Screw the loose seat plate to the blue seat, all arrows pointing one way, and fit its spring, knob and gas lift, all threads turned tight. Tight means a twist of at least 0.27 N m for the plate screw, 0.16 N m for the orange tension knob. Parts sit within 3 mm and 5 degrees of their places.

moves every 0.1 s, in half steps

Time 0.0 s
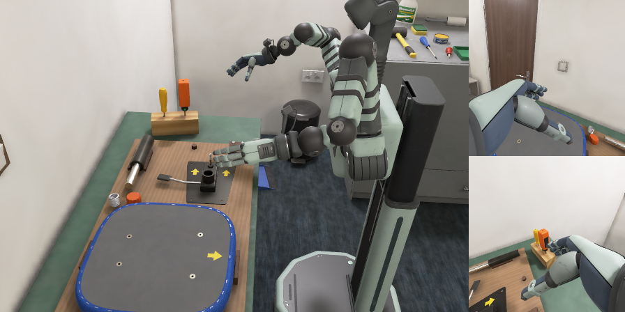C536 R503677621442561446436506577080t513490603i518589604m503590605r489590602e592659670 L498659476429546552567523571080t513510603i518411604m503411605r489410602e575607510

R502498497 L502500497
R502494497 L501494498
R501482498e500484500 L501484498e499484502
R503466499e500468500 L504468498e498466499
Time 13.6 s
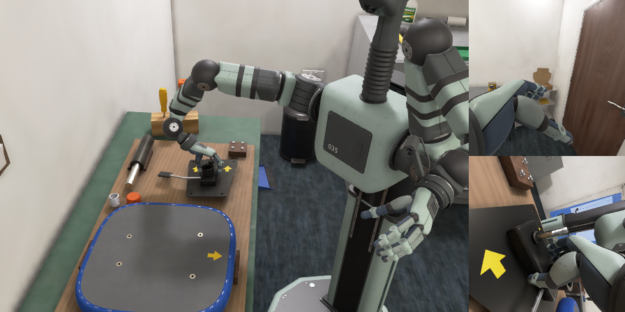C536 R481737554517593466599484505046t515509605i518568605m503568605r490567602e480640548 L557633383412547493504523597080t513510603i518411604m503411605r489410602e594582459

R498402482500512500500t501545483i499473493m501488497r500496500
R489418462500522500500
R480452446500530500500
R476480439500536500500
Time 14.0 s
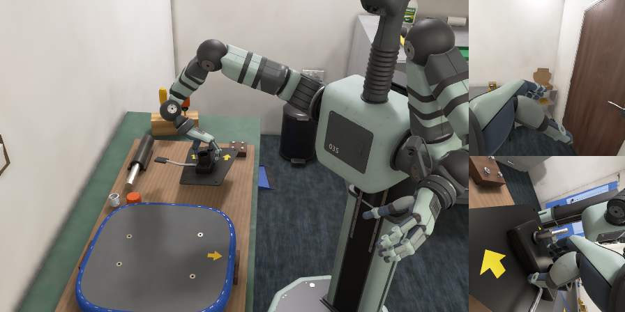C536 R478719547512593465598484492045t515510605i518568605m504568605r489567602e484627552 L558633383412546493504523597080t513510603i518411604m503411605r489410602e594581459

R475492433500538500500
R476492431499538502500
R477492432499538502500
R476492434499538502500t500544483
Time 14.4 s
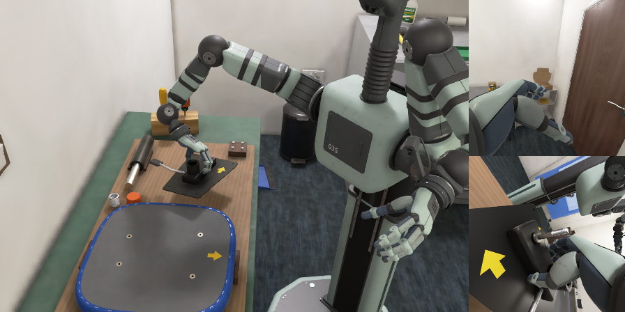C536 R472719533502593463592484465046t515510605i518568605m504568605r489567602e485626555 L557633383412547493504523597080t513510603i518411604m503411605r489410602e594581459

R476492434499538502500
R476490434499538502500
R476490434499536502500
R476490434500536500500
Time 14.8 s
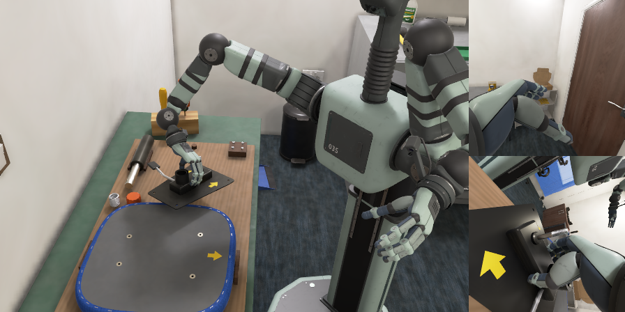C536 R467719521493593463581484444046t514510605i518568605m504568605r489567602e486624555 L558633383412547493504523597080t513510603i518411604m503411605r489410602e594581459

R477490432500538500500t499544483r501495499
R477488432499538502500
R476488434499538502500e499494490
R475490433499538502500e499494487
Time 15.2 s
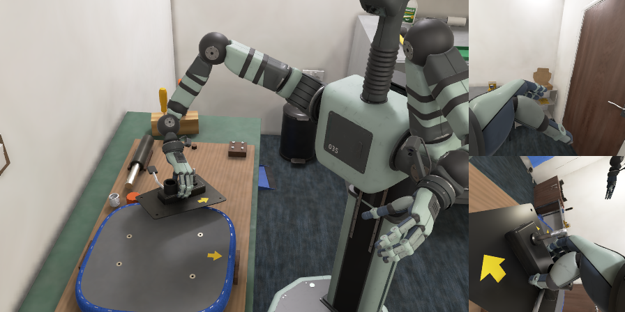C536 R460719505483593467561484422046t512510605i518568605m504568605r490568602e486623552 L558633382412547493504523597080t513510603i518411604m503411605r489410602e594581459

R476490431499538502500e499494480
R477488432499536502500
R477488432500536500500
R476488431499538502500
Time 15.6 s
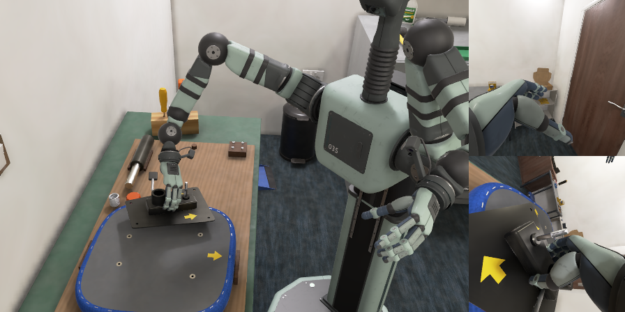C536 R454719491475593473538484409046t511509605i518568605m504568605r490568602e486621547 L557633382412547493504523597080t513510603i518411604m503411605r489410602e594581459

R476488431499538502500
R478488435499536502500
R481488442500532500500
R484488451500526500500
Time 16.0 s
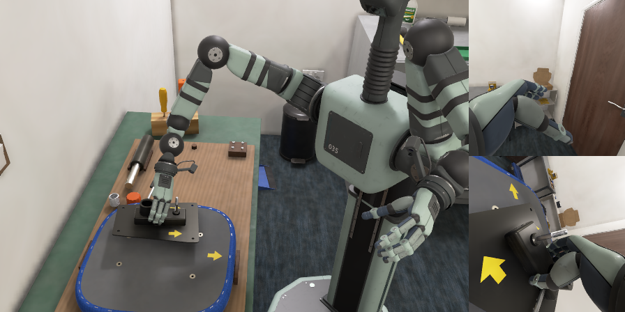C536 R449719477468593481513484402046t511509605i518568605m504568605r490568602e486620538 L558633382412547493504523597080t513510603i518411604m503411605r489410602e594581459

R489490466499520502500t503545483r500495500
R495490478499514502500
R499490490
R502490497
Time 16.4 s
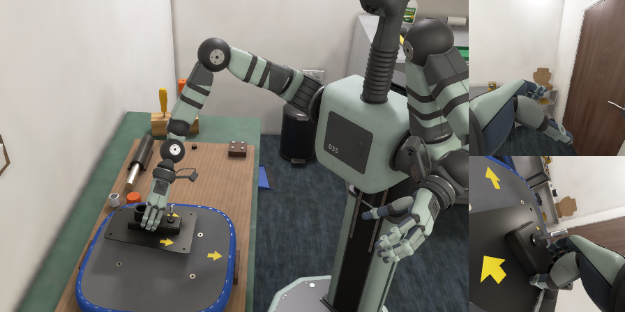C536 R447718472466593484502484401046t511510605i518568605m504568605r490568602e487620534 L558633382412547493504523597080t513510603i518411604m503411605r489410602e594581459

hold
hold
hold
hold
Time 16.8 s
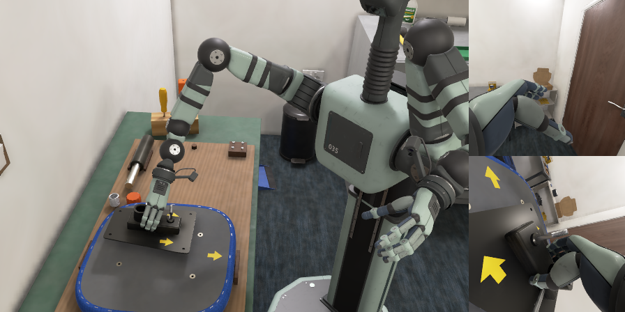C536 R446718472466593484502484401046t511510605i518568605m504568605r490568602e487620534 L558633382412547493504523597080t513510603i518411604m503411605r489410602e594581459

hold
Rt504545483
hold
hold
R512498486504502498500
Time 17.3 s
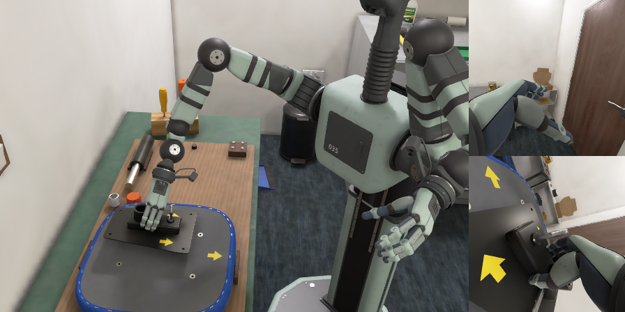C536 R446718472466593484502484401046t512509605i518568605m504568605r490568602e487620534 L558633382412547493504523597080t513510603i518411604m503411605r489410602e594581459

R520506470506502494500
R526512453510502492500
R529516449511504490500
R527516451510502492500
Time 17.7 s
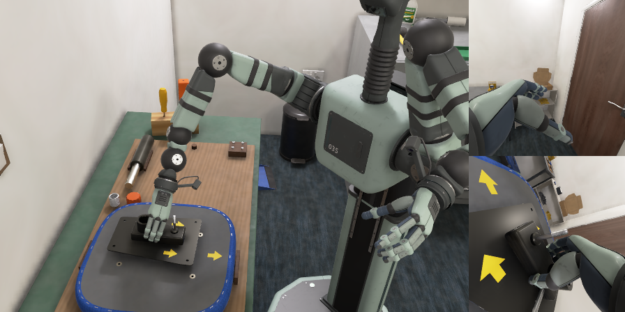C536 R451722464471595490500490401046t512510605i518568605m504568605r490568602e488621525 L558633382412547493504523597080t513510603i518411604m503411605r489410602e594581459

R521514464508502496500
R515510481504502498500
R509508494
R504502501501500498500
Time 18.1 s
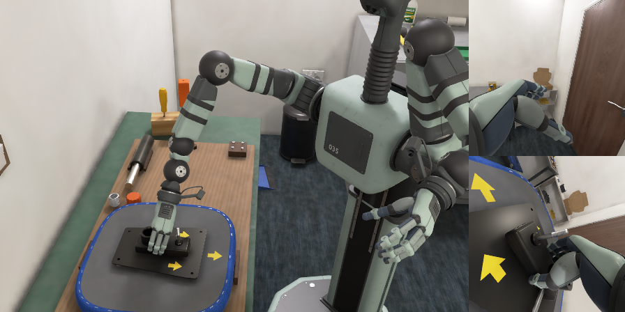C536 R454727459473596494498493400046t512510605i518568605m504568605r490568602e488624520 L558633382412547493504523597080t513510603i518411604m503411605r489410602e595581459

hold
hold
hold
R503494502499498502500
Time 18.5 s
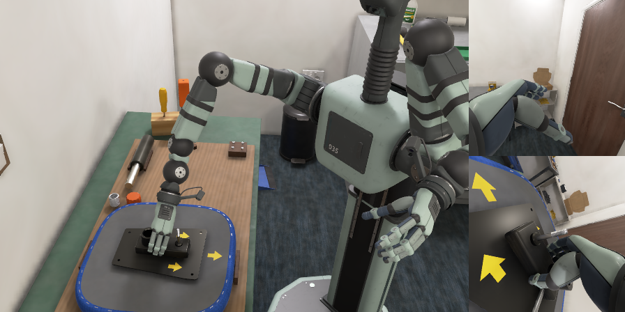C536 R454727459474596494499494400046t512510605i518568605m504568605r490568602e488624519 L558633382412547493504523597080t513510603i518411604m503411605r489410602e595581459

R503498502499496502500
hold
R502494501
R502492501
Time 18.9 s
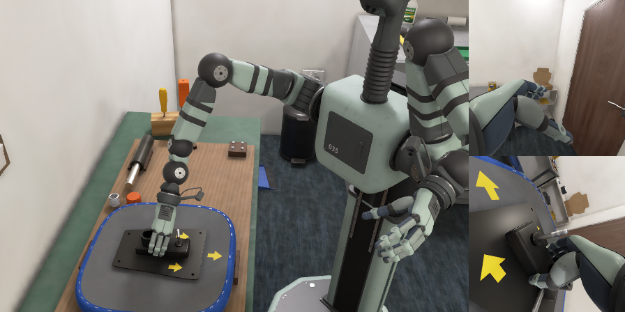C536 R453728459473596493500493400046t512510605i518568605m504568605r490568602e488625520 L558633382412547493504523597080t513510603i518411604m503411605r489410602e595581459

R504494501
R504496501
R504496501
R503496499
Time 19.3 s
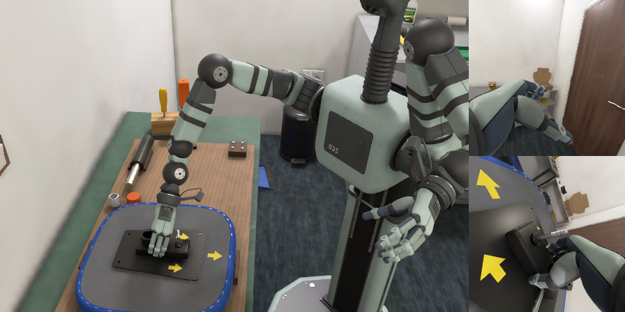C536 R453729459473596493500493400046t512510605i518568605m504568605r490568602e487625519 L558633382412547493504523597080t513510603i518411604m503411605r489410602e595581459

R503502499t502535490i499480496m499490498r500496499
Rt500513499i500493500m500497500r500499500
Rt500499500i500501500m501500500r500501500
Rm501501500
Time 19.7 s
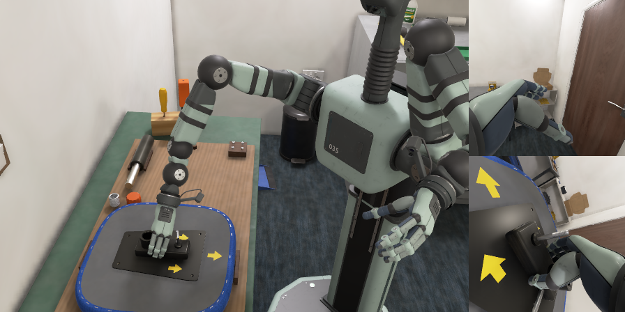C536 R453729459473596493500493400047t512508605i518569606m504568605r490568602e487626519 L558633382412546493504523597080t513510603i518411604m503411605r489410602e594581459

Ri500501500r500501500
Rt500501500i500501500m500501500r500502500
Rt500499500i500503500m500503500r500503500
Rt500495499i500506500m499506500r500506500
R503500502t501492499i500509500m499509500r500509500
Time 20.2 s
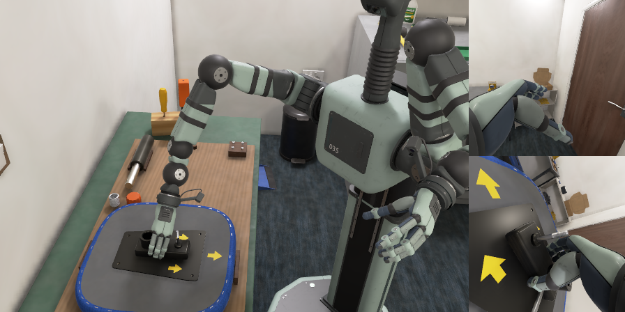C536 R453729459473596493500493400053t512506605i518572606m504571605r490571602e487626519 L558633382412546493504523597080t513510603i518411604m503411605r489410602e594581459

Rt501494500i500508500m499509500r500509500
Rt500498500m500505500r500505500
Ri500501500m500501500r500501500
Ri500498500m500499500r500499500
Rt500501500m500498500r500498500
Ri500498500m500498500
hold
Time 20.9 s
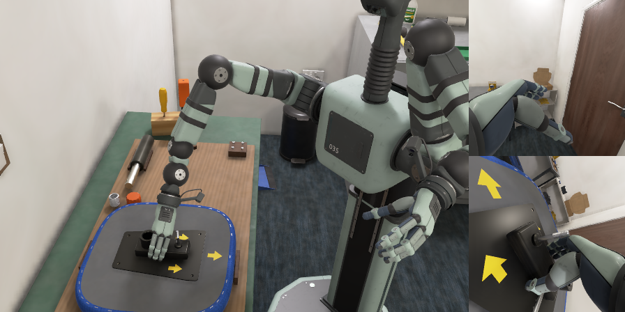C536 R454729459473596493500493400065t512501604i518578606m504578605r490579602e487626519 L558633382412546493504523597080t513510603i518411604m503411605r489410602e594581459

hold
R502480501
R502458501
R503434499
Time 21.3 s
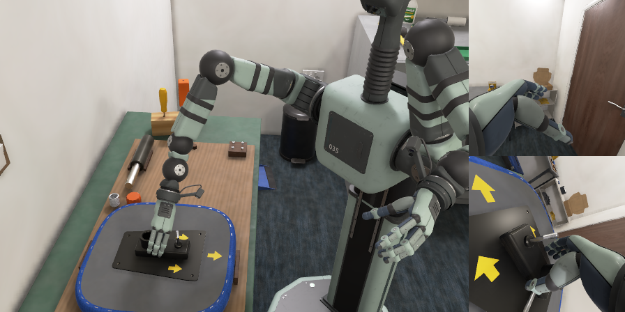C536 R453724459473596493500493400064t512501604i518578606m504578605r490578602e488623520 L558633382412547493504523597080t513510603i518411604m503411605r489410602e594581459

R504422501t500499500i500501500m500501500r500501500
R506414506t500495500i500505500m500505500r500505500e524444525
R508418513t500492500i500507500m500508500r500508500e525448531
R513436528501498498500t500494500m500506500r500506500
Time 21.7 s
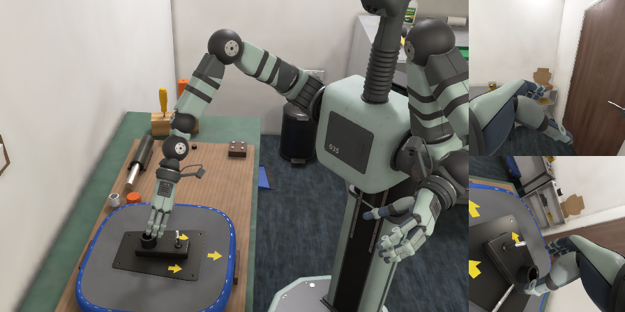C536 R454707460473596493501493400077t512494604i518585606m504584606r490585602e493611525 L558633382412546493504523597080t513510603i518411604m503411605r489410602e594581459

R518458545501496496500
R519474548502494494500
R515484539
R510492521
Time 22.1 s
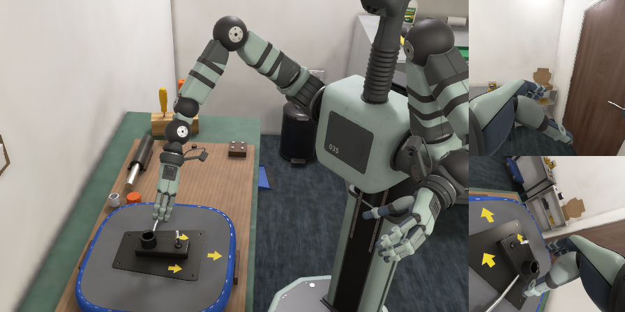C536 R457702469476597493503494400080t512493604i518585606m504585605r490586602e496605533 L558633383412546493504523597080t513510603i518411604m503411605r489410602e594582459

hold
hold
hold
hold
hold
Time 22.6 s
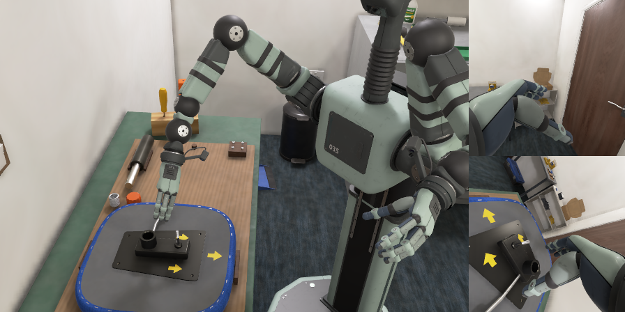C536 R458702469476597494503494400080t512493604i518585606m504585605r490586602e497605533 L558633382412547493504523597080t513510603i518411604m503411605r489410602e594582459

R501500503
hold
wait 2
Ri500501500
Rt500499500m500501500r500494500
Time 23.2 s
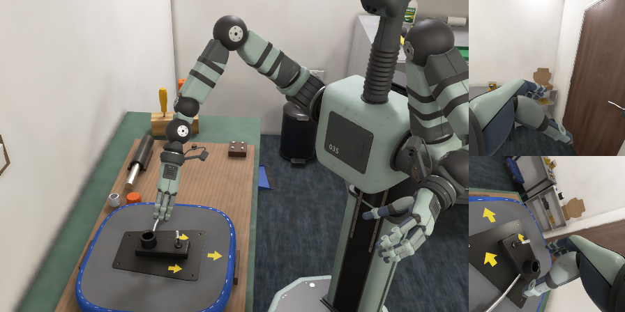C536 R457702469476597494503494400080t512493604i518585606m504585605r490586602e497605534 L558633382412546493504523597080t513510603i518411604m503411605r489410602e594582459

Rt500498500i501502499m501502500r500469495
Rt500497499i502504499m501503500r501453476
Rm501503500r502459457
Rr502479463
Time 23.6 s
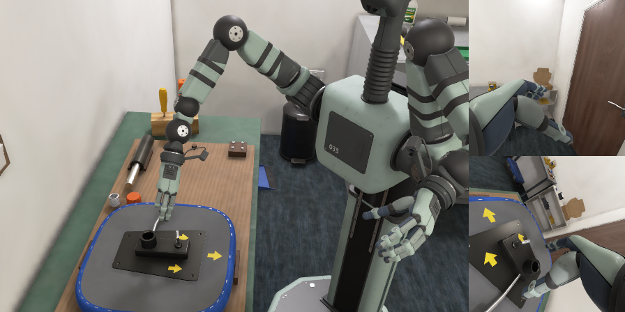C536 R457702469476597494503494400080t512490603i520587605m504588606r491538578e497605534 L558633382412546493504523597080t513510603i518411604m503411605r489410602e594582459

hold
Rm501501500
Rr500500496
R507500512t500508502i500496501m500497500
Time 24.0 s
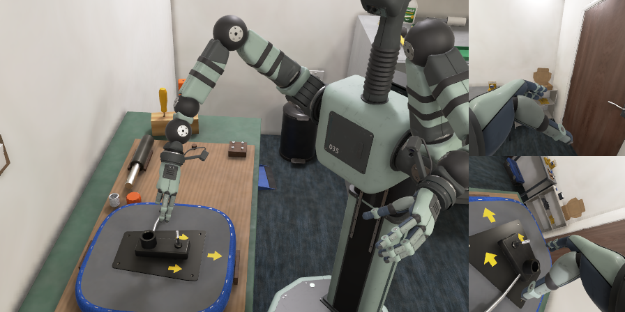C536 R457702469476597494503494400080t512490603i520588605m505589606r492533559e497605534 L558633382412546493504523597080t513510603i518411604m503411605r489410602e594582459

R514504530501498498500t500512502i500493501m500493500
R521510555502496497500t500514501i500491500m500490500
R528516578501494496500t500511500i500493499m500490500
R532520593502494494500t500508499m500489499
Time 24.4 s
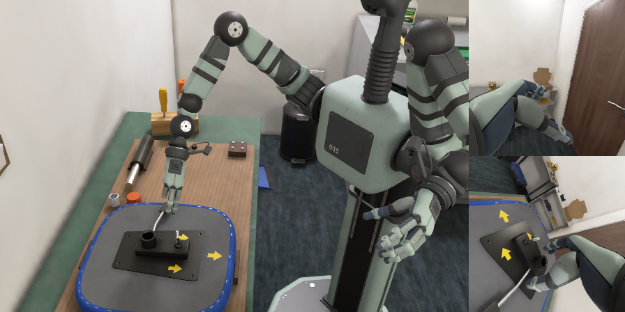C536 R461704480478597494506495400061t512504605i520577606m505579606r492533556e497604540 L558633382412546493504523597080t513510603i518411604m503411605r489410602e594582459

R535520600502494494500t500508500i500495499m500489500
R538520602503494495500t500509500i500493500m500489500
R539522600503494495500t500511500i500490500m500489500
R538522599503494495500t500510500i500489500m500489500
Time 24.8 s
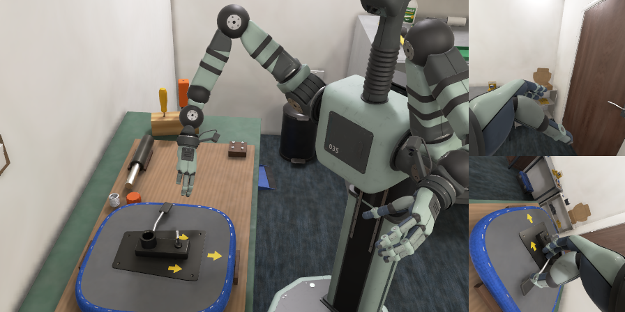C536 R467708498482598494509496401043t512513605i520570605m505567605r492533556e499603554 L558633383412546493504523597080t513510603i518411604m503411605r489410602e594582459

R537522601503494495500t500503500i500489500m500495500
R538520602503494495500t500503500i500495500m500495500
R538520602504494493500t500503500i500495500
R538520599504494493500t501504499i500498499r500501499e503504517
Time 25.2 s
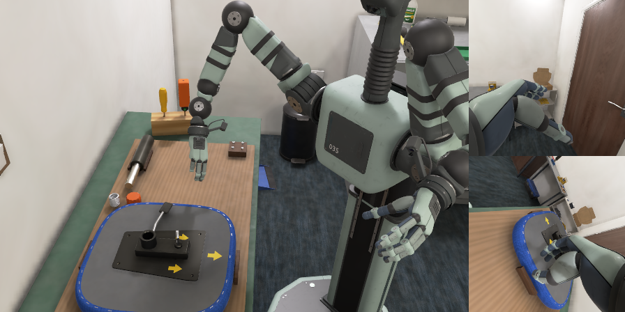C536 R475713522486599495514497401025t512520605i520559606m505558605r492533556e502604564 L558633383412546493504523597080t513510603i518411604m503411605r489410602e594582459

R539520600503494495500t500501500i500498500e492506497
R538520602503494495500i500499500e491512503
R537520601503494495500
R537522601504494493500e491522521
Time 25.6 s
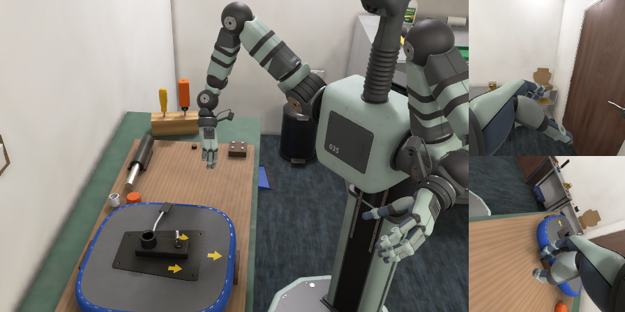C536 R482717541490599496517498402023t512521605i520557605m505557605r492534555e501606566 L558633382412546493504523597080t513510603i518411604m503411605r489410602e594582459

R538520602504494493500t500501500e485528516
R538520602503494495500e487530523
R538520599503494495500
R539520600503494495500
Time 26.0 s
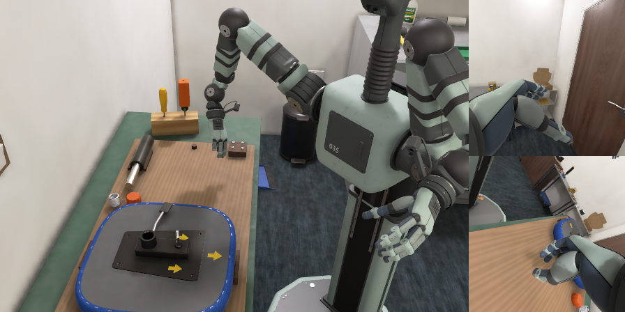C536 R490722565494600498522499402022t513522605i520557605m505557605r492534555e499612572 L558633383412546493504523597080t513510603i518411604m503411605r489410602e594582459

R539520600503494495500
R538520599503494495500
R538520599503494495500
R536524588503494495500
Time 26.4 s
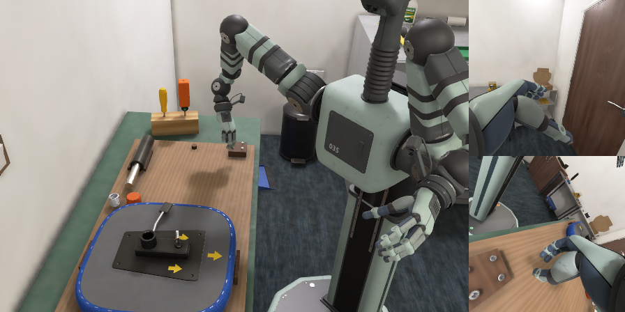C536 R497726586498600500526500403022t513522605i520557605m505557605r492534555e500620581 L558633383412546493504523597080t513510603i518411604m503411605r489410602e594581458

R527530568503496495500
R517532543
R510532518
R503524502
